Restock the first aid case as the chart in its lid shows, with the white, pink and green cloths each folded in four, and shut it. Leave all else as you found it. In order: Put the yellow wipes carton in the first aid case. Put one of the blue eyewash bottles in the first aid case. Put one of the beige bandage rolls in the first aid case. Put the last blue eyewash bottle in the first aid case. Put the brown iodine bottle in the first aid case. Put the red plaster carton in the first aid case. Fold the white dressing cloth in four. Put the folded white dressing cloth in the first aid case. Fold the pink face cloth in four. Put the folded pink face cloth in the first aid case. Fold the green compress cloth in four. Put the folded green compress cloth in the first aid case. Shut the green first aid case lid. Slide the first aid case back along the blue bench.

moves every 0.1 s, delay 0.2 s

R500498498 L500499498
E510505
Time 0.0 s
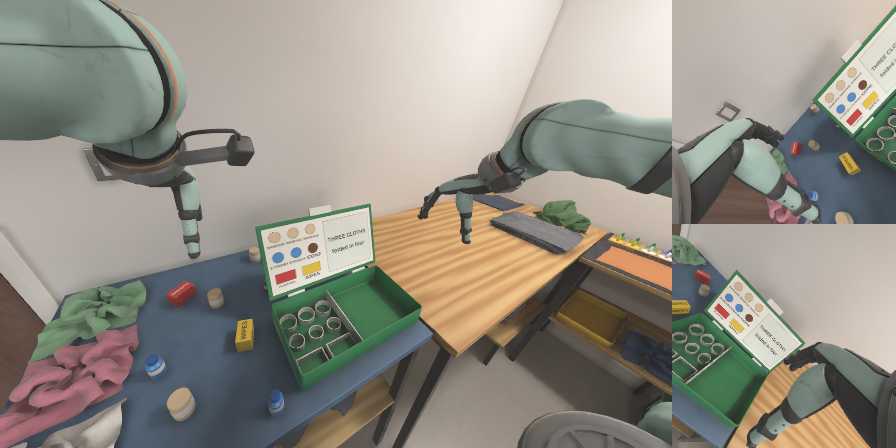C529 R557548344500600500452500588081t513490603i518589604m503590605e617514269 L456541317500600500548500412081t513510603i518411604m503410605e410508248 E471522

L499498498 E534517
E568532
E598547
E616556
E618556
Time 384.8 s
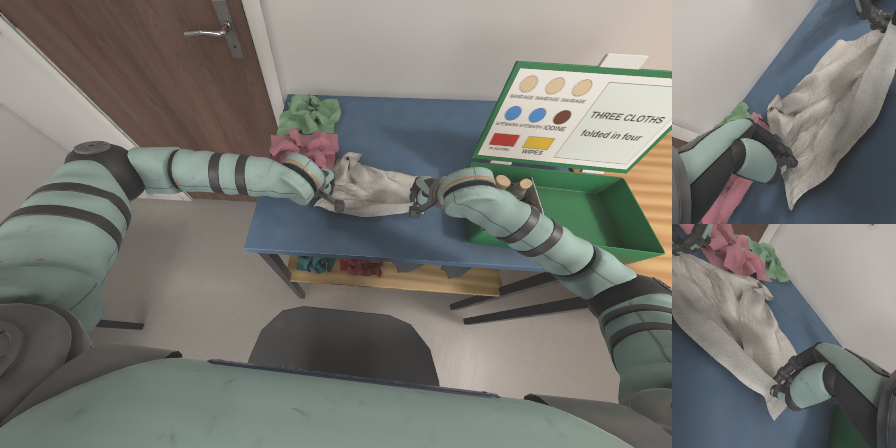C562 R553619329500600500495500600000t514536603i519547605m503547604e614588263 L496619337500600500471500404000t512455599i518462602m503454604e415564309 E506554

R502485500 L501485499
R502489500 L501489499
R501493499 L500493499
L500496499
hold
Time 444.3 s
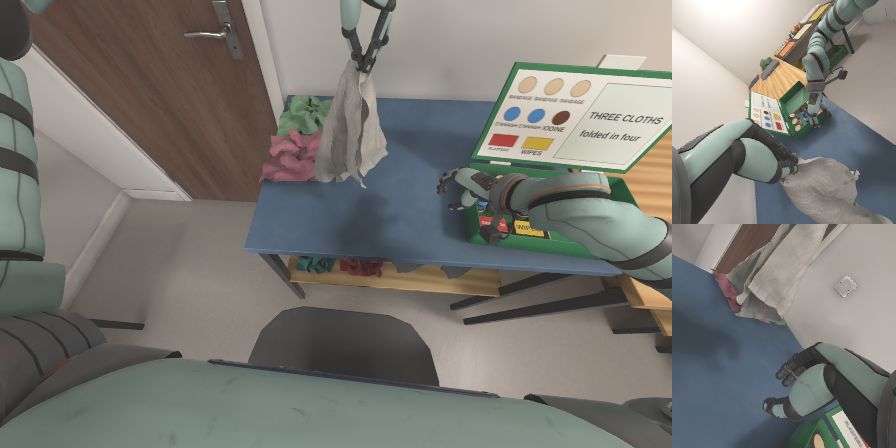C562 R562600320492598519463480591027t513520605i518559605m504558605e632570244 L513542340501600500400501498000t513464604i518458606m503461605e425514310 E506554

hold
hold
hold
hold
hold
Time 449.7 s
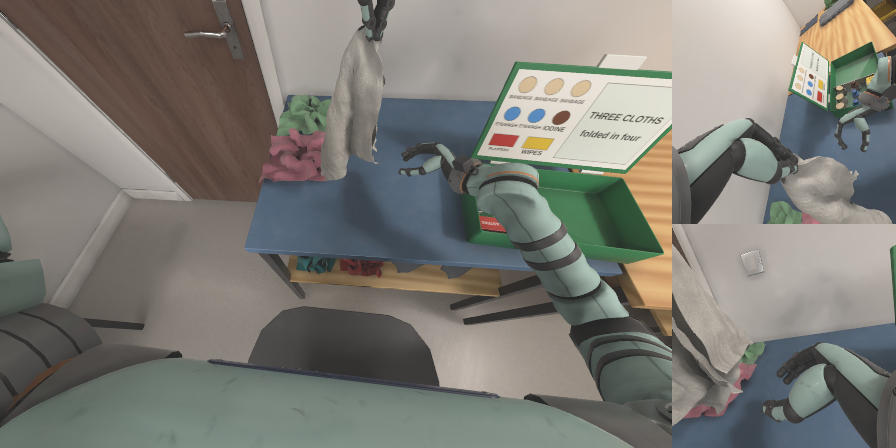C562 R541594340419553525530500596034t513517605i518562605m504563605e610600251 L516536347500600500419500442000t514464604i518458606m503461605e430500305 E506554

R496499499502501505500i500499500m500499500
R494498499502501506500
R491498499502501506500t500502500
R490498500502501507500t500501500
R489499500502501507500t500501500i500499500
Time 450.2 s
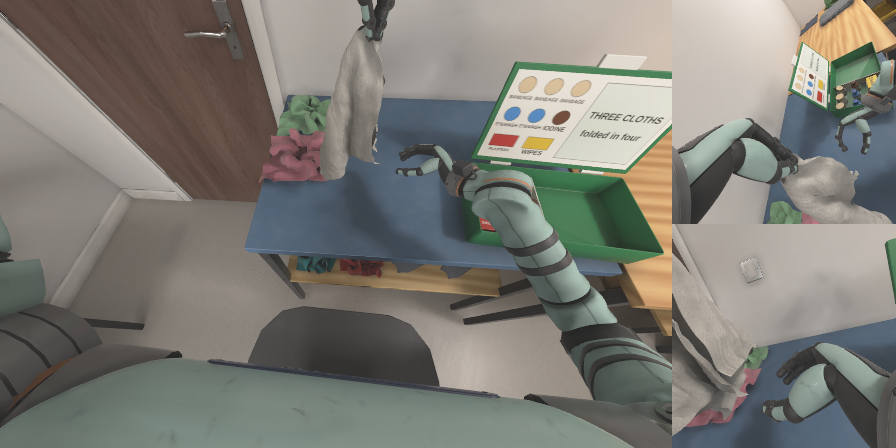C562 R539594340415545528531499595033t513516605i518562605m504562605e607603248 L516536347500600500419500442000t514464604i518458606m503461605e430500305 E506554

R488499500502501507500m500499500
R488498500503501506500t500501500
R487498500503500506500
R485498501502500506500
R484498502
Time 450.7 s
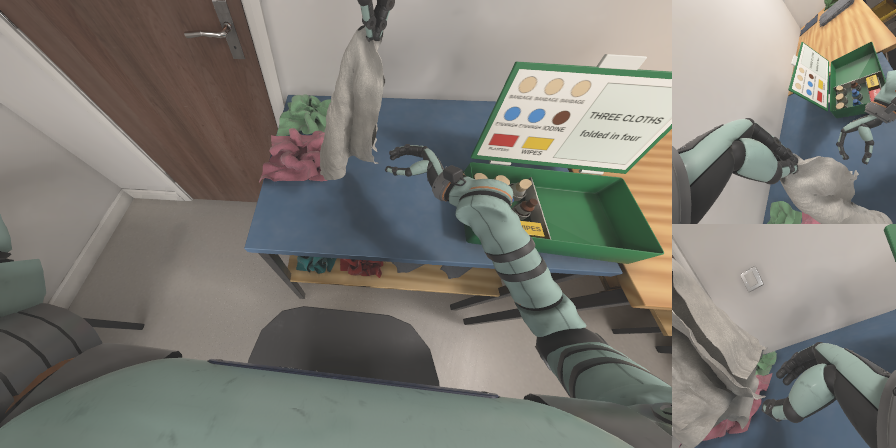C562 R533594341411533531533499595031t513518605i518561605m504561605e600609246 L516536347500600500419500442000t514464604i518458606m503461605e430500305 E506554

R482498503
R483498503
R485497503
R489497502
R492498501
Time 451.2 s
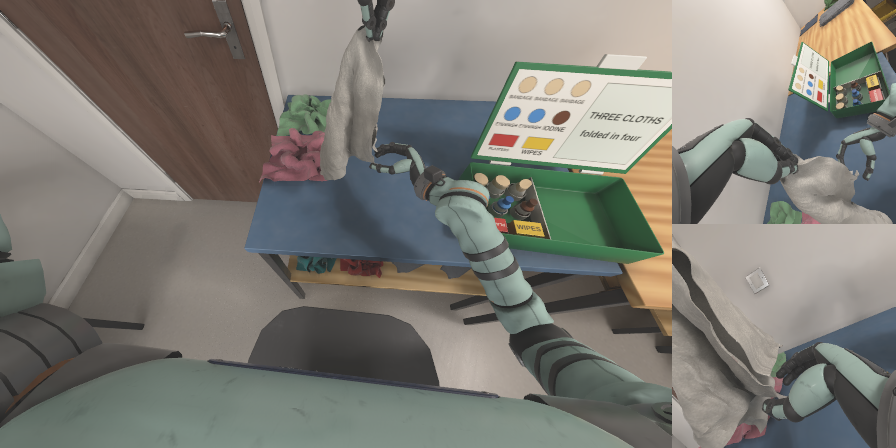C562 R525593342409528532533499594030t513518605i518561605m504561605e592613249 L516536347500600500419500442000t514464604i518458606m503461605e430500305 E506554

hold
hold
hold
hold
Rt500503500i500497500m500497500
Rt500505500i500495500m500495500
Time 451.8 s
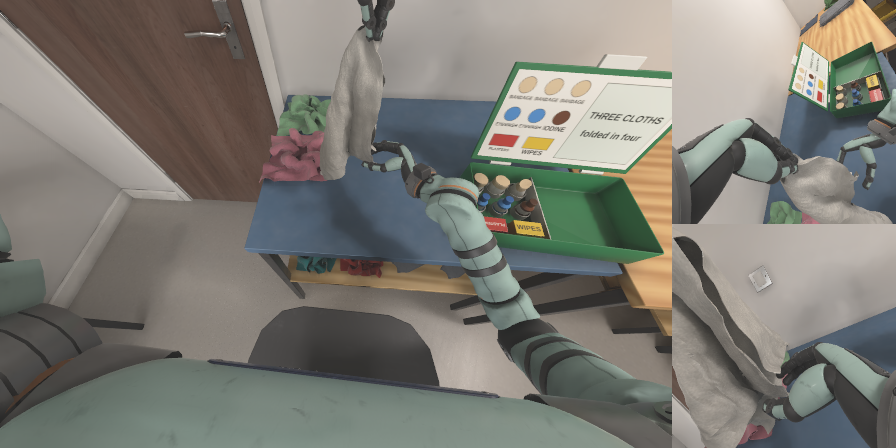C562 R521593343409528532533499594030t513518605i518561605m504561605e588613250 L516536347500600500419500442000t514464604i518458606m503461605e430500305 E506554

Rt500505500i500495500m500495500
Rt500505500i500495500m500495500
Rt500505500i500495500m500495500
Rt500504500i500495500m500495500
Rt500505500i500495500m500495500
Rt500505500i500494500m500495500
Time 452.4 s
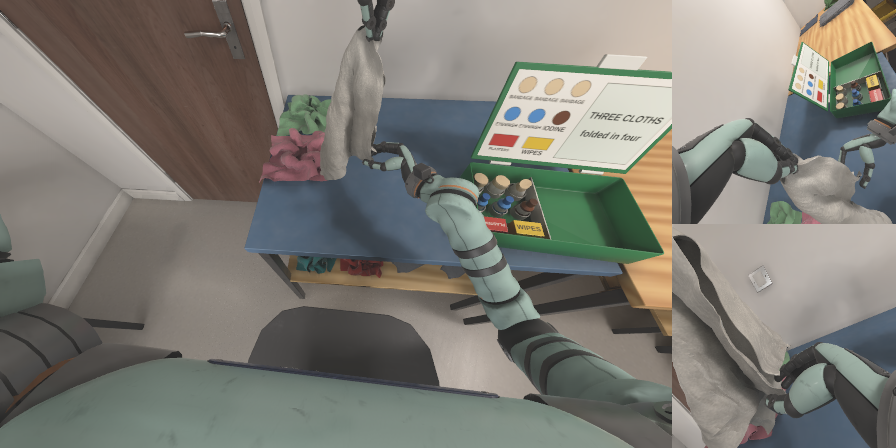C562 R521593343409528532533499594017t513525605i518554605m504554605e588613250 L516536347500600500419500442000t514464604i518458606m503461605e430500305 E506554

Rt500505500i500494500m500495500
Rt500505500i500494500m500495500
Rt500505500i500494500m500495500
Rt500505500i500494499m500495500
Rt499506500i500494499m500494500
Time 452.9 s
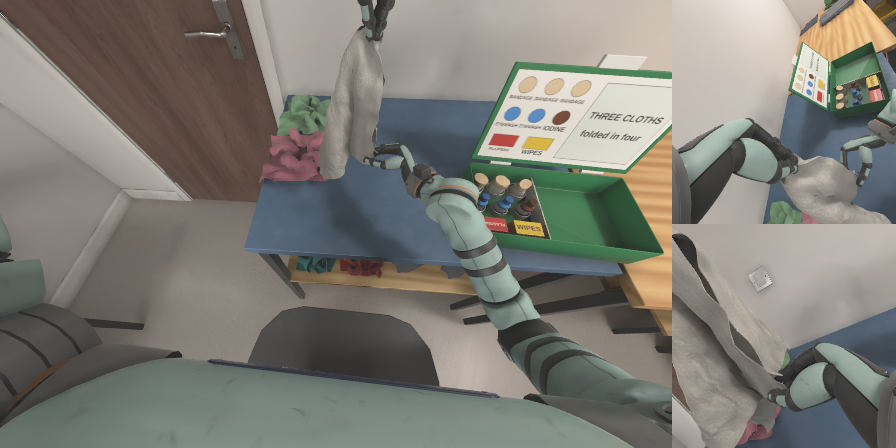C562 R521593343409528532533499594003t513531605i518546606m504547606e588613250 L516536347500600500419500442000t514464604i518458606m503461605e430500305 E506554

Rt500508499i500494498m500494499
Rt500509498m500497499
Rt502518494i498489496m500494497
Rt503528490i497484493m501491495
Rt503530487i497482491m501490494
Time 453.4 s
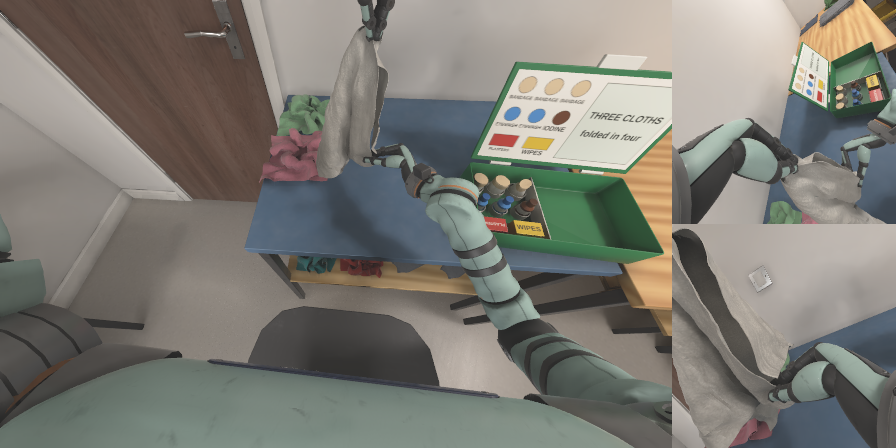C562 R521593343409528532533499594000t512532606i519543606m503542606e588613250 L516536347500600500419500442000t514464604i518458606m503461605e430500305 E506554

Rt504530488m501490495
hold
hold
hold
hold
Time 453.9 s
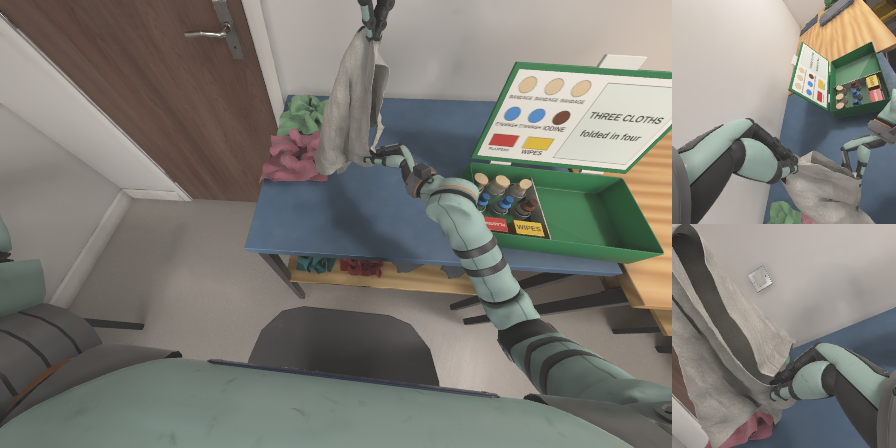C562 R521593343409528532533499594000t511534606i519541605m502541606e588613250 L516536347500600500419500442000t514464604i518458606m503461605e430501305 E506554

hold
hold
hold
hold
hold
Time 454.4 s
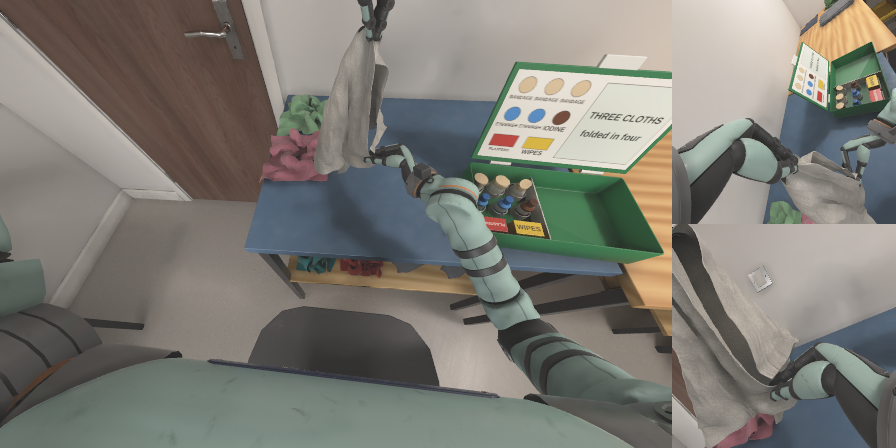C562 R521593343409528532533499594000t510534606i519541605m501541606e588613250 L516536347500600500419500442000t514464604i518458606m503461605e430501305 E506554

hold
R504495499500500498500 L498498499
R509491500499499497500 L496499499500499500500
R514487500498498495500 L495500500
R518484500498498493500 L494501500
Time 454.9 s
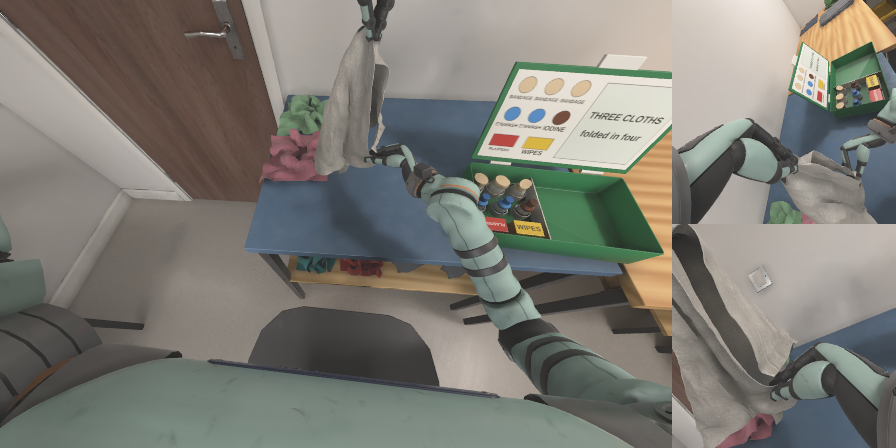C562 R522592343410529532533499594000t510534606i519541605m501541606e589613251 L516536347500600500419500442000t514464604i518458606m503461605e430501305 E506554

R521482501498497492500 L493502500
R522480501497497492500 L493502501
R521479500497497491500 L493503501
R520480500497497490500 L493504501
R519480501497497489500 L493505501500499500500
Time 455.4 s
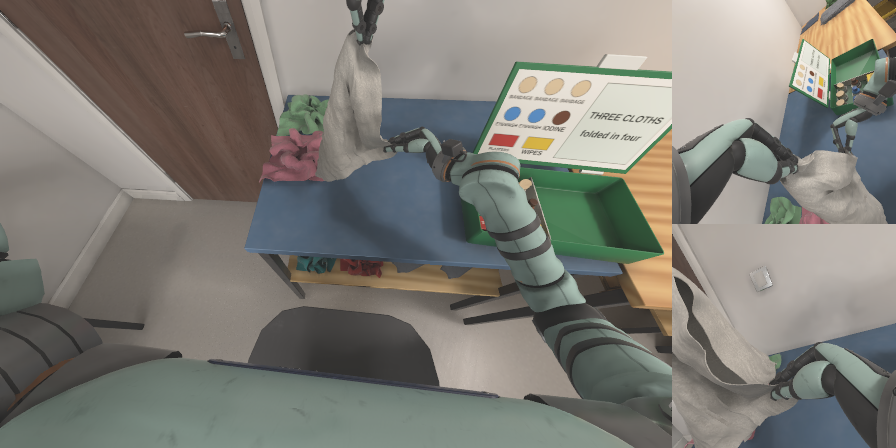C562 R532585344413541526528500596000t510535606i519541605m501541607e602603257 L513538348500600500419500441000t514464604i518458606m503461605e427502304 E506554

R519479501498497488500 L492506502
R520478501498497487500 L492507502500499500500
R519478501497497487500 L493508502
R518479501497497487500 L493509503500499500500
R517479501498497488500 L493510503
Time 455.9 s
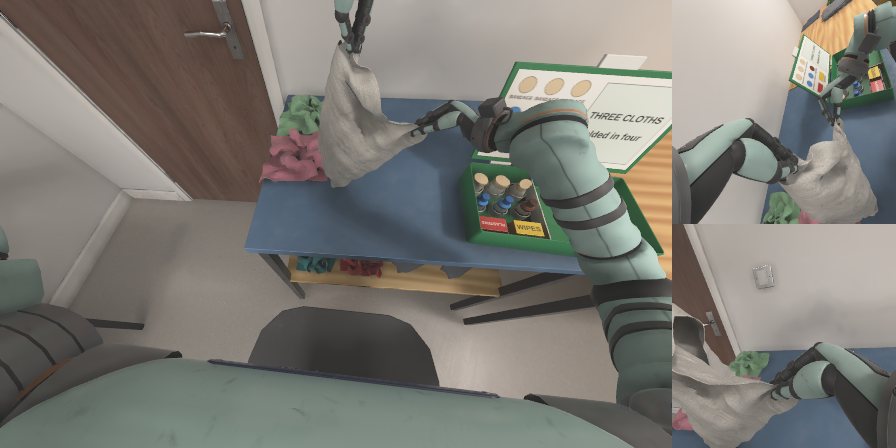C562 R544575345422560519523499597000t510535605i519541605m501541607e616585264 L509541350500600500420500440000t514464604i518458606m503461605e424504305 E506554

R515479501498497488500 L494509502501499500500
R513480501497498487500 L495508502500498500500
R511481500497498487500 L496507502e500502501
R509482500498498487500 L497506501
R507483501498498487500 L498505501
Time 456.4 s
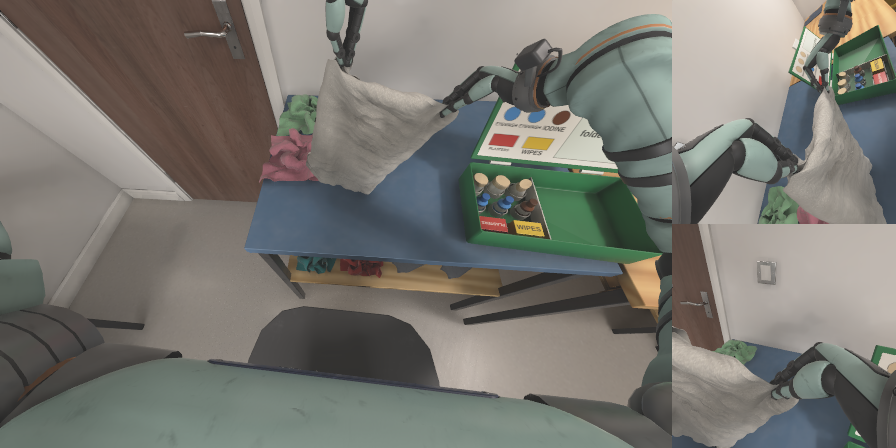C562 R554565345438578511518500598000t510536605i519541605m501541607e622567270 L506547352500600500421500439000t514464604i518458606m503461605e421506305 E506554

R506483501498499487500 L498504501
R505484501499499486500 L498503501
R504485501499499487500e493482512 L498503500
R503487500498499489500e493486511 L498503500
R501490500499499491500 L499502500
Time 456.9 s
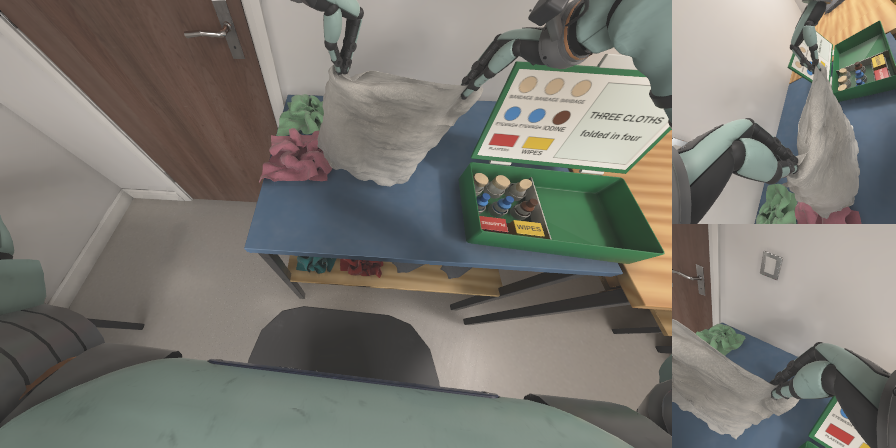C562 R559557346459591506514499599000t510536605i519541605m501541606e622552275 L505551353500600499421500438000t514464604i518458606m503461605e421507305 E506554

R500492500499499493500
R500494499499499495500 L499499499
hold
hold
R500498499
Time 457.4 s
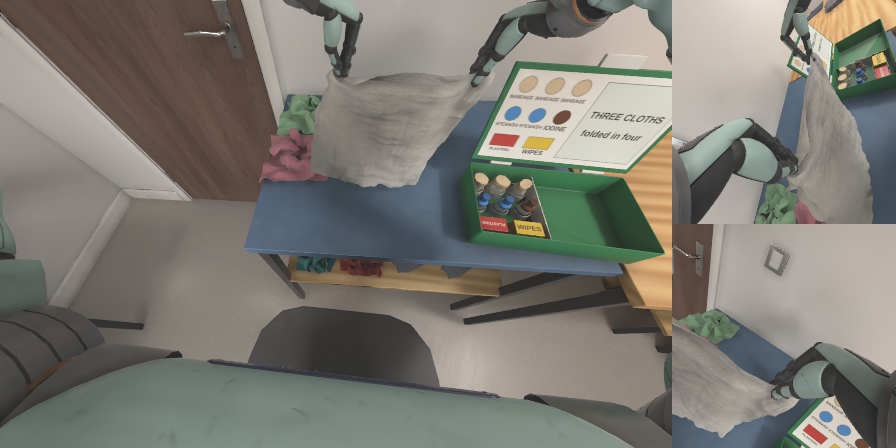C562 R560552347474596503512500599000t510536605i519541605m501541607e619545279 L505552353500600499421500438000t514464604i518458606m503461605e421508306 E506554

hold
hold
hold
hold
hold
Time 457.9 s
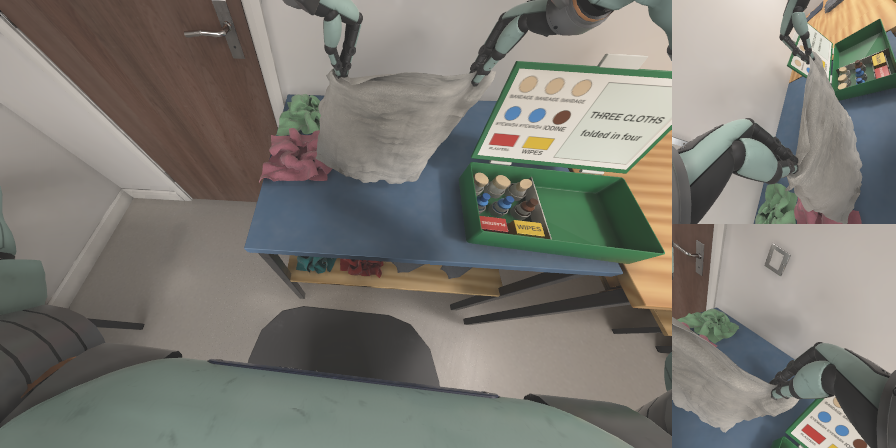C562 R560552347474597503512500599000t510536605i519541605m501541607e619545279 L505552353500600500421500438000t514464604i518458606m503461605e421508306 E506554

hold
hold
hold
hold
hold
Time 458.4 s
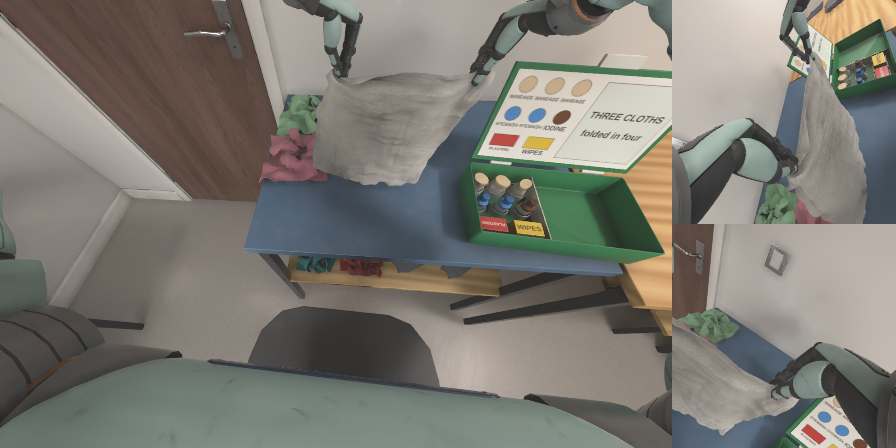C562 R560552347474597503512500599000t510536605i519541605m501541607e619545279 L505552353500600500421500438000t514464604i518458606m503461605e421508306 E506554

hold
hold
R502498501501500499500 L502499502501500500500
R505498505 L505499505501500499500
R507499509502500498500 L508499509501500499500
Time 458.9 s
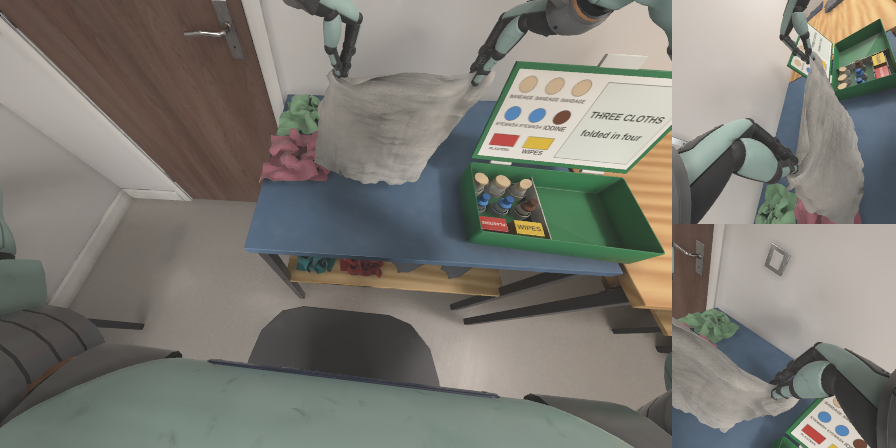C562 R560552347474597503512500599000t510536605i519541605m501541607e619545279 L505552353500600500421500438000t514464604i518458606m503461605e421508306 E506554

R508500512502500498500 L510499512502500498500
R509499514502501498500 L512499514502500498500
R510499515503501497500 L512499515502500498500
R509499515503500496500 L512499515502500498500
R509499515503500497500 L511499515503500498500
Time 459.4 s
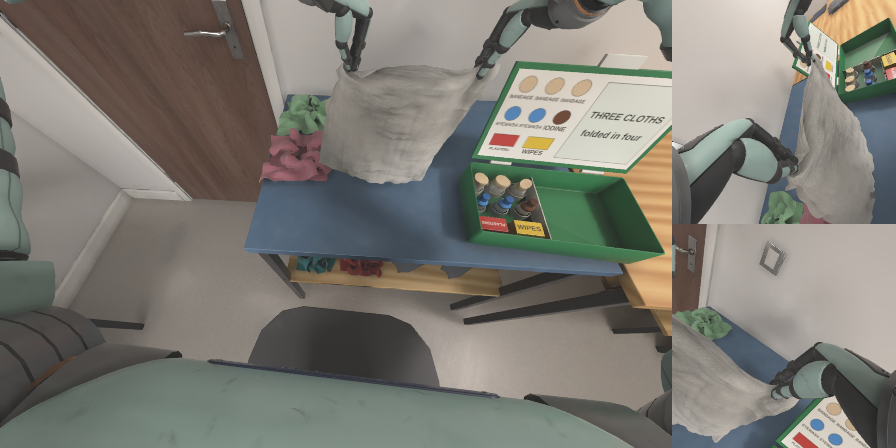C562 R564552353477597506513497599000t511536605i519541605m501541607e618546280 L510552359502600502421503439000t514464604i518458606m503461605e426510309 E506554

R508499515503500497500 L510500516503500497500
R508500516503500497500 L510500516502500497500
R508500518503500496500 L510500517502499497500
R508500519503501495500 L510501519503498498500
R509501520503501495500 L509502521503497498500
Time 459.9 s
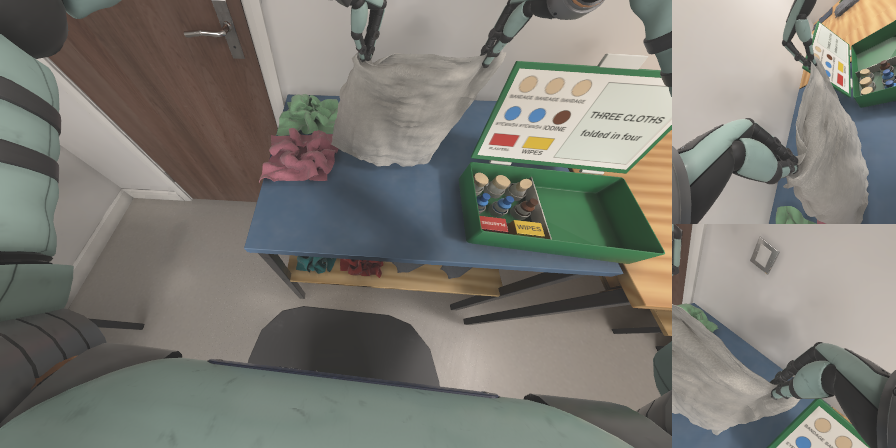C562 R570553362483598511512491599000t511536605i519541605m501541606e615548283 L517553369506600505421508439000t514464604i518458606m503461605e434515312 E506554

R509501522503501495500t505526489 L509501523503497497500
R509502523503501495500 L510501523503498497500
R508503522503501495500 L509503522503498497500
R507503519504501494500 L507504519503497497500
R505503516504501494500 L505504516503497497500
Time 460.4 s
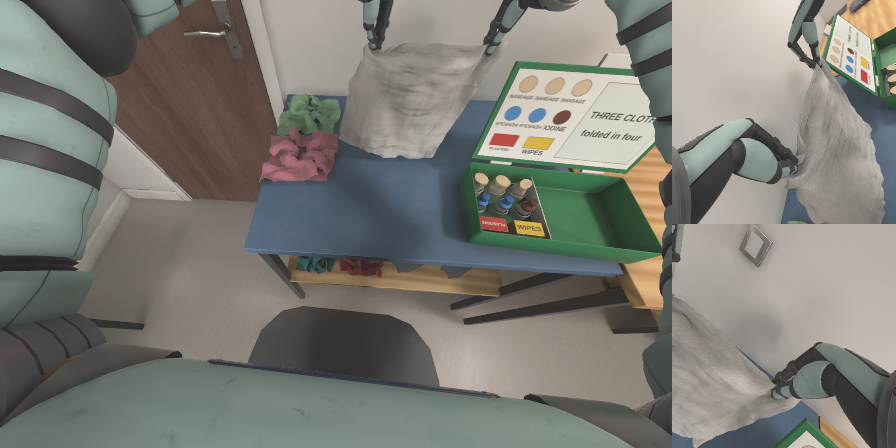C562 R576554375492599515513486598000t511536605i519541605m501541606e610548288 L523554382510599509424514436000t514464604i518458606m503461605e445520315 E506554

R504504511503501495500 L503505511503497497500e514508502
R501505506503500496500 L502506505e509504500
R499509498502500497500 L500508497502499499500e498505501
R498512490 L498512490501499499500e490503502
R498513485 L497513485
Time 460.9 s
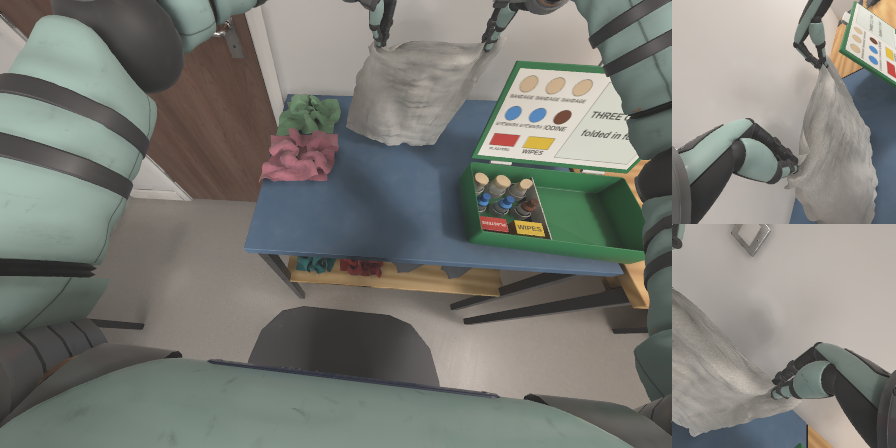C563 R579558383501598520512480597000t511536605i519541605m501541606e606550290 L526558390514598514428520434000t514464604i518458606m503461605e452524315 E506554

R497513482 L497512481
R497510480499498500500 L496510479499500501500
R497507479498497500500 L496507479
R497504479497497500500 L497505479498500501500
R497504479497497500500 L497504478498500502500
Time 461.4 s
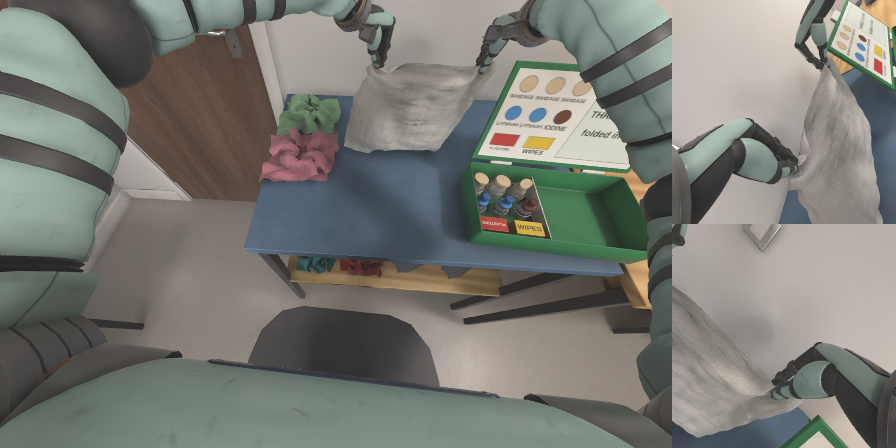C563 R578565376502598521511479597000t510536605i519541605m501541606e611555285 L526565383514598514428520433000t514464604i518458606m503462605e444523315 E506554

R497504479497497500500 L496504478498500502500
R497505479498497501500 L496505478498501502500
R497506480498497500500 L497506479
R497507480498496500500e506507491 L497508480499501501500
R497509481498495500500 L497509481498501501500
